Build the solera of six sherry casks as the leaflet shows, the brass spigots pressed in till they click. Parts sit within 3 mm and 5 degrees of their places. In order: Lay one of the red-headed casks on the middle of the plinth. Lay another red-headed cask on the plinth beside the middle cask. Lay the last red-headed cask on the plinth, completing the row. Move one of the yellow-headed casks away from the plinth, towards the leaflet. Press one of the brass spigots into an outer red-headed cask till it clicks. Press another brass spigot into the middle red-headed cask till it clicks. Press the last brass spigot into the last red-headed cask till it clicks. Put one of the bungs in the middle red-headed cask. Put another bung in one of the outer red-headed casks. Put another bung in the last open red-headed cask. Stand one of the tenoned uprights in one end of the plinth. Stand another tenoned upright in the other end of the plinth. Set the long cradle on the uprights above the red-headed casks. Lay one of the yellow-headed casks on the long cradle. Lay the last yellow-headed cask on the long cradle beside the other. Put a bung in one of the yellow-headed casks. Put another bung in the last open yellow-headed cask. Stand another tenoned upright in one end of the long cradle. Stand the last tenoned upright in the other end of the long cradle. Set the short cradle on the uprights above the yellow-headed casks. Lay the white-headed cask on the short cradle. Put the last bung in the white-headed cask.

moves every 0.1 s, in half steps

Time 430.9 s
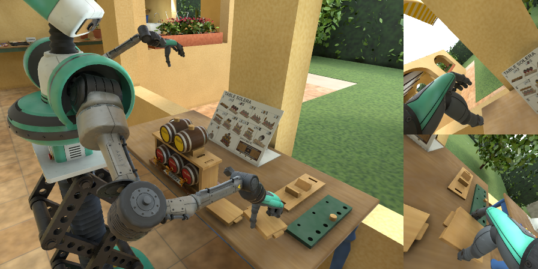C526 R554655417505600499587496550085t515498625i524598626m507598625r490542556l478542551e469591349 L466563598525590536432542440081t515501625i521405626m504405626r487405622l473405607e363570558

R462432551527500519500
R456432553531498521500
R455436552532498522500
R455440552534498524500
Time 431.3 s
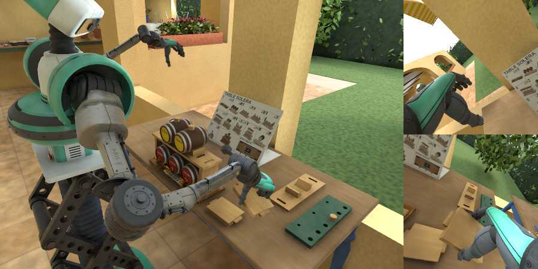C526 R545641428490597520586498550085t515498625i524598626m507598625r490542556l478542551e469588347 L466563598525590536432542440081t515501625i521405626m504405626r487405622l473405607e363570558

R453444553534498524500
R456446553532496522500
R456450553532496522500
R456452553534496524500
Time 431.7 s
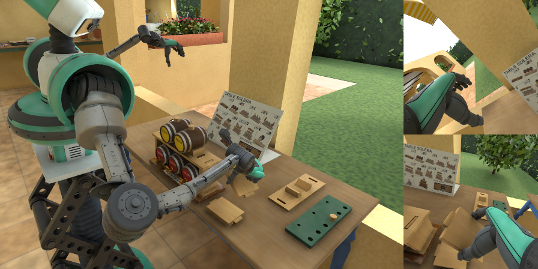C526 R535630440475587542585500552085t515498625i524598626m507598625r490542556l478542551e467590347 L466563598525590536432542440081t515501625i521405626m504405626r487405622l473405607e363570558

R453454553534496524500e491516508
R453456553532496522500
R456460553532496522500
R456462553532496522500
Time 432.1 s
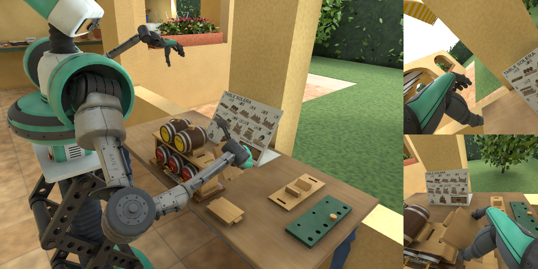C526 R525621452460570559583501555085t515498625i524598626m506598625r490542556l478542551e465594349 L466563598525590536432542440081t515501625i521405626m504405626r487405622l473405607e363570558

R454464554532496522500
R453466553532496522500
R454470554532496522500
R454472554531496521500
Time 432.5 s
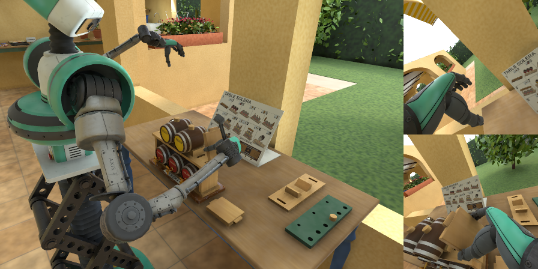C526 R515613464449548571581501558085t515498625i524598626m506598625r490542556l478542551e461601354 L466563598525590536432542440081t515501625i521405626m504405626r487405622l473405607e363570558

R453476556531496521500
R453482556532496522500
R456492553531494521500
R461502546528496518500
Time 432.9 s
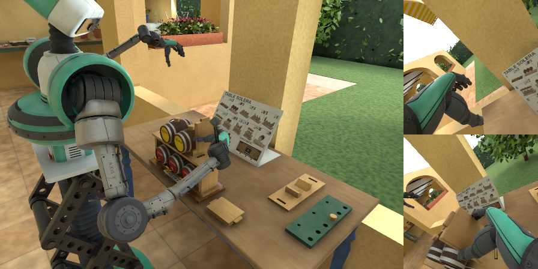C526 R505610475440523577579500561085t515498625i524598626m506598625r490542556l478542551e456609362 L466563598525590536432542440081t515501625i521405626m504405626r487405622l473405607e363570558

R470516533520498514500
R481524521512498508500t503533500i498483502m500486500r500501499
R491528511505498503500
R497522503
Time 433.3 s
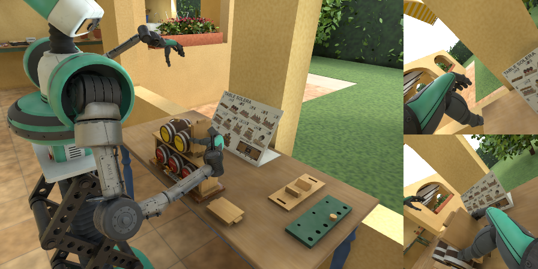C526 R502614480438513578578499562085t515498625i523598626m506598626r490543556l478542551e451614369 L466563598525590536432542440081t515501625i521405626m504405626r487405622l473405607e363570558

R499514498
R500508500
hold
R500500500
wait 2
R499502498
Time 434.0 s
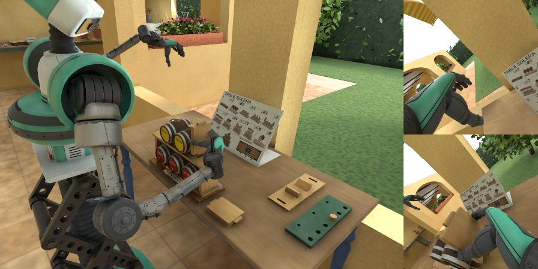C526 R502616480438514578578499562085t515498625i523598626m506598626r490543556l478542551e451615369 L466563598525590536432542440081t515501625i521405626m504405626r487405622l473405607e363570558

R500504497
R500510497
R502512499
R500514500501500502500
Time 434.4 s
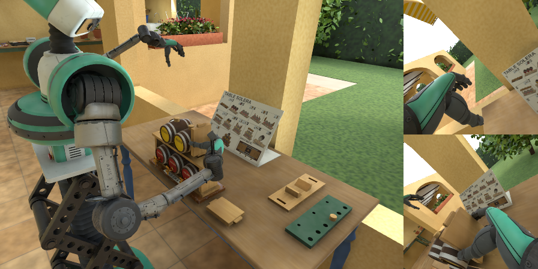C526 R502618479438514578578499562085t515498625i523598626m506598626r490543556l478542551e450615370 L466563598525590536432542440081t515501625i521405626m504405626r487405622l473405607e363570558

R500514500
R500514500
R500512500
R500510500
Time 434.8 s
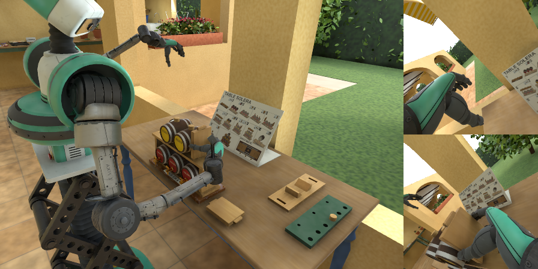C526 R502621479438513578578499562085t515498625i523598626m506598626r490543556l478542551e449616371 L466563598525590536432542440081t515501625i521405626m504405626r487405622l473405607e363570558

R499508498
hold
R500504500t501532500i499482502
hold
hold
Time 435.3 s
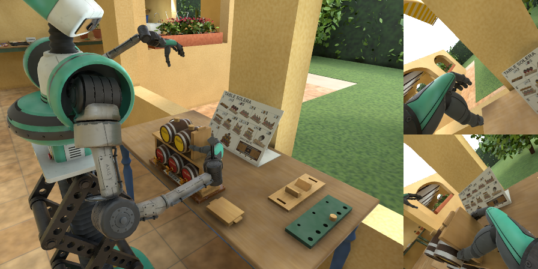C526 R502622479438513578578499562086t516497625i524599626m507598625r490543556l478542551e449616371 L466563598525590536432542440081t515501625i521405626m504405626r487405622l473405607e363570558

Rt500524501i499487502m499489500
Rt500508501i500496501m500496500
R500500500t500499500i500501500m500501500
Rt500499500i500501500
Rt500499500i499501500m500502500
R500498500t500499500i500502500m500502500
Rt500495499i500504499m500506500r500499501l500499501
Rt499493498i500504499r500499502l501497503
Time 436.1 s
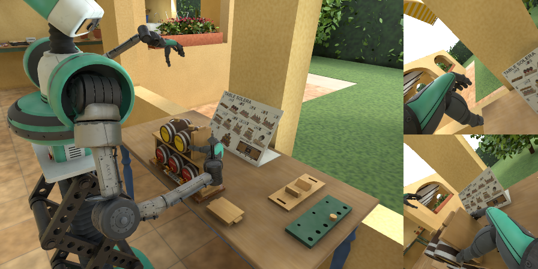C526 R502621479438513578578499562096t516492624i524603625m507603626r490542556l478542551e449616371 L466563598525590536432542440081t515501625i521405626m504405626r487405622l473405607e363570558

R503498497m499504500r500500505l501497504
R505496493t499497499r500499504l501499505
R508492488r500499507l500500504
R513488484
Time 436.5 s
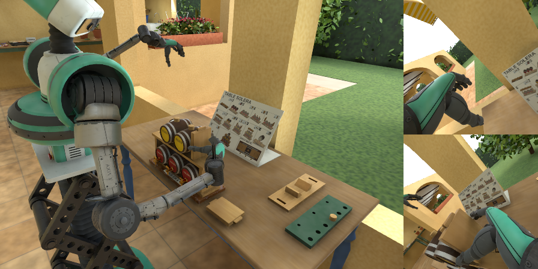C526 R503620478438513578578499562096t515488623i524605624m506605626r490541563l478540557e450615371 L466563598525590536432542440081t515501625i521405626m504405626r487405622l473405607e363570558

R517486477r500499505l500500502
R521484475r500500502l501500502
R517486477
R513490484
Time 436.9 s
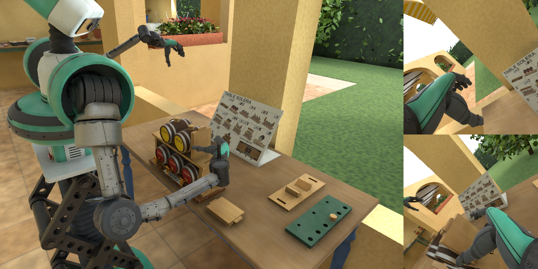C526 R507618473438513578578499562096t515488623i524605624m506606626r490541566l479539559e451614369 L466563598525590536432542440081t515501625i521405626m504405626r487405622l473405607e363570558

R508494491l500500501
hold
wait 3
Lt500502500i501497500m500499500r500507500l500501500
Lt500506500i502493500m501495500r501534491l502519503
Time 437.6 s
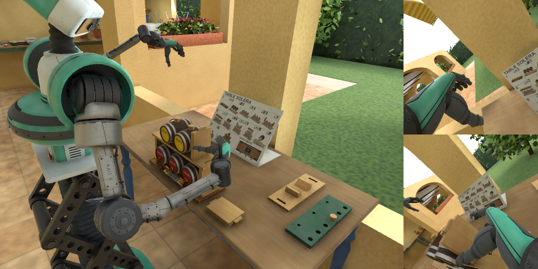C526 R508617472438513578578499562096t515488623i524605624m506606626r490541566l478539559e452614368 L466563598525590536432542440082t515502625i521405626m504405626r487406622l473406607e363570558

Lt500509499i502492499m502491500r502552468l505546492
Lt500509498i502493498m502490499r502544451l506554466
Lr502521457l503533453
Lr501504475l501510463
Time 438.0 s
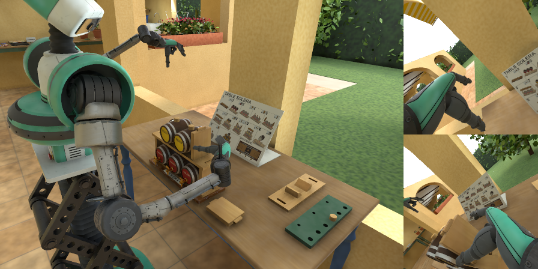C526 R508617472438513578578499562096t515488623i524605624m506606626r490541566l478539559e452614368 L466563598525590536432542440096t515511623i523399626m506395625r490459576l479463578e363570558

Lm500499500l500499482
Lr500500496l501500497
R504496499500500497500t500502501i500498501m500499500 Lr500500498l501500498
R512488498498502494500 Ll500500498
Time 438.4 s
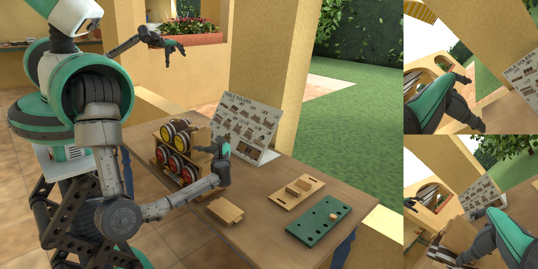C526 R508617472438513578578499562096t515488623i524605625m506605626r490541566l478539559e452614368 L466563598525590536432542440096t515513623i524399626m506394625r490460567l479461562e363570558

R522476495493502485500 Ll500500498
R531464490489502478500
R538456483487502472500
R540450479484502469500e542466469
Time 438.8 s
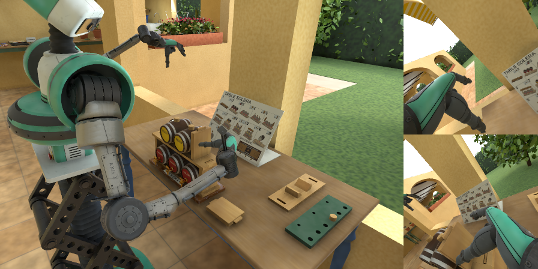C526 R514611470443527577579492561096t515490624i524604625m506605626r490541566l478539559e457611365 L466563598525590536432542440096t515513623i524399626m506394625r490460566l479461560e363570558

R540448476483504467500e542462467
R540448476484504466500
R540448476484506466500
R540448476484506466500
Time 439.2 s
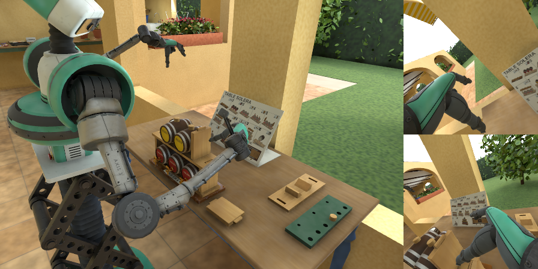C526 R523601465454549574577481560096t515490624i524604625m506605626r490541566l478539559e466603359 L466563598525590536432542440096t515513623i524399626m506394625r490460566l479461560e363570558

R539448478483508467500
R540450476484510469500
R537450476486510468500
R537452476486510468500
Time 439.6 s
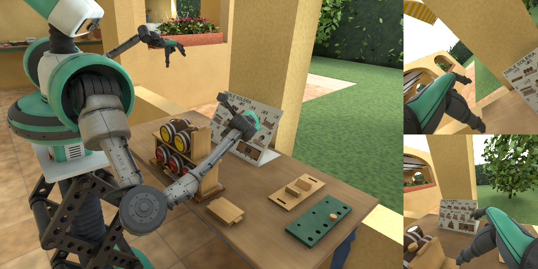C526 R532591460473566570575470558096t515490624i524604625m506605626r490541566l478539559e471596355 L466563598525590536432542440096t515513623i524399626m506394625r490460566l479461560e363570558

R536452477484510466500
R539452478484512469500
R539450478486514468500
R537452476486514468500
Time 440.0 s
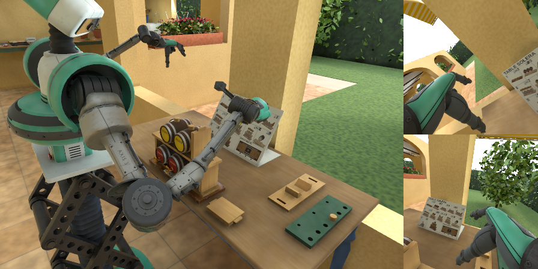C526 R540582455495577563572459556096t515490624i524604625m506605626r490541566l478539559e475590352 L466563598525590536432542440096t515513623i524399626m506394625r490460566l479461560e363570558

R536454477487516469500
R536454477487516469500
R537454479488518468500
R537454479488518468500
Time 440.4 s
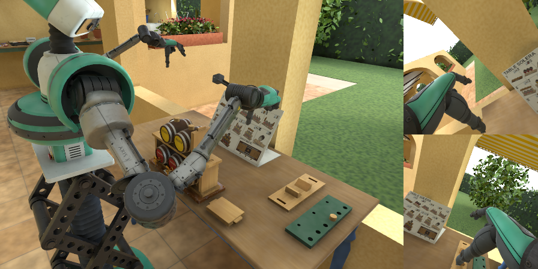C526 R549572449520581555568448552096t515490624i524603625m506605626r490541566l478539559e477585351 L466563598525590536432542440096t515513623i524399626m506394625r490460566l479461560e363570558

R537454479490518469500
R537454479490518469500
R534456479491520471500
R533460480491520471500
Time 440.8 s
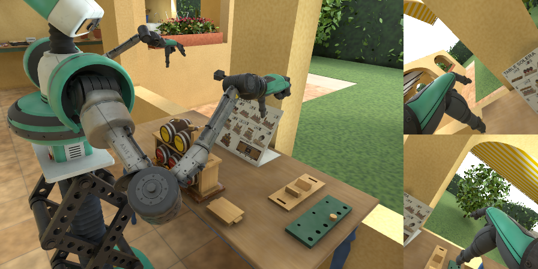C526 R557563445544578544562438547096t515490624i524603625m506605626r490541566l478539559e479582351 L466563598525590536432542440096t515513623i524399626m506394625r490460566l479461560e363570558

R528468484493516477500
R519476489494512484500
R512486492497508490500
hold
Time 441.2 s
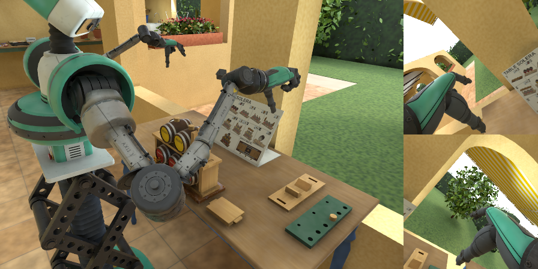C526 R562557442558573536558432545096t515490624i524603625m506605626r490541566l478539559e481581351 L466563598525590536432542440096t515513623i524399626m506394625r490460566l479461560e363570558

hold
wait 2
B500500499
B499495495
B498487488
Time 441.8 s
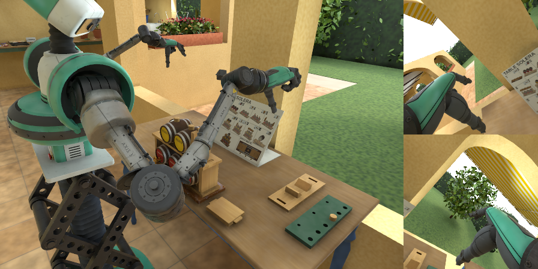C526 R563557441558573536558432544096t515490624i524603625m506605626r490541566l478539559e481582350 L467563598525590536432542440096t515513623i524399626m506394625r490460566l479461560e364570558

B496476480
R507502489 B494468472
B492460465
B491455460
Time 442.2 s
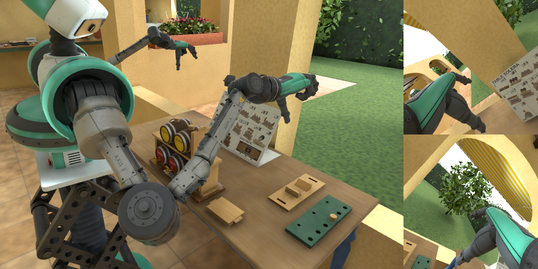C526 R568557417561573531561432539096t515490624i524603625m506605626r490541566l478539559e479581333 L485563581528590533428542445096t515513623i524399626m506394625r490460566l479461560e378570549

B490451457
B490451456
B490452456
B491454459
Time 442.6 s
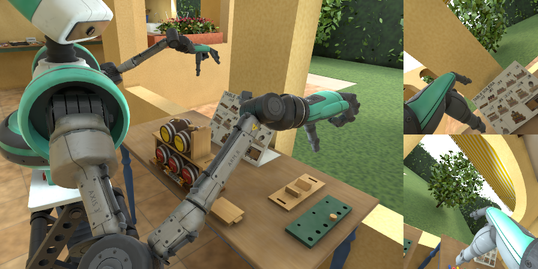C526 R573557377564573524566432531096t515490624i524603625m506605626r490541566l478539559e474582305 L510563550531590530421542455096t515513623i524399626m506394625r490460566l479461560e401570532

B492459464
B493466470
B495475477
B497484486
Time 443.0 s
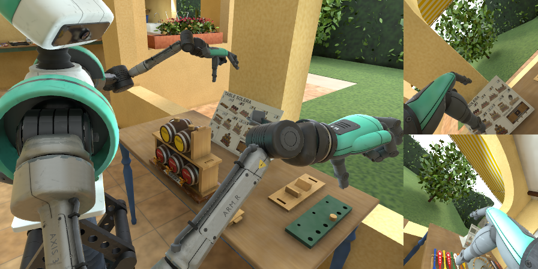C526 R573557347566573518568432525096t515490624i524603625m506605626r490541566l478539559e468582286 L526563525534590528418542462096t515513623i524399626m506394625r490460566l479461560e415570518

hold
hold
hold
hold
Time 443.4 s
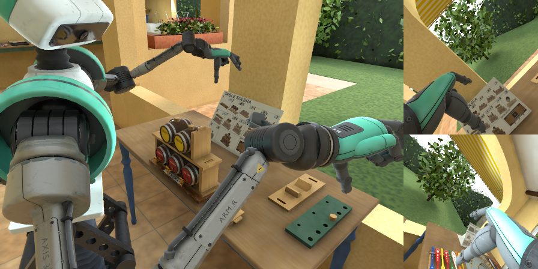C526 R572557346566573517569432525096t515490624i524603625m506605626r490541566l478539559e467582284 L528563524534590527417542463096t515513623i524399626m506394625r490460566l479461560e417570516

hold
L504504483497498503500
L509516471492496506500
L511534451489494512500
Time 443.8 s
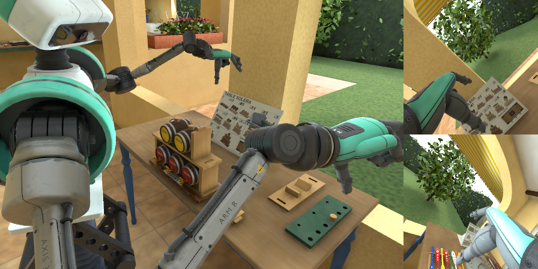C526 R572557345566573517569432525096t515490624i524603625m506605626r490541566l478539559e467582284 L528564521532591525417540461096t515513623i524399626m506394625r490460566l479461560e419571516

L508550435486492514500
L505562422485490516500
L501572418486488517500
L498576418489488518500
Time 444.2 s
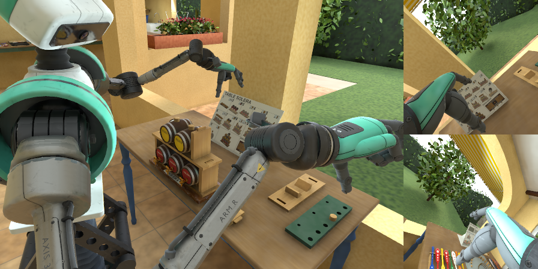C526 R573557345566573517569432525096t515490624i524603625m506605626r490541566l478539559e467582284 L529577506520596517416526452096t515513623i524399626m506394625r490460566l479461560e426575512

L498580420490490516500
L499582422492490515500
L498584423492490515500e529528470
L498584423493490514500e528528468
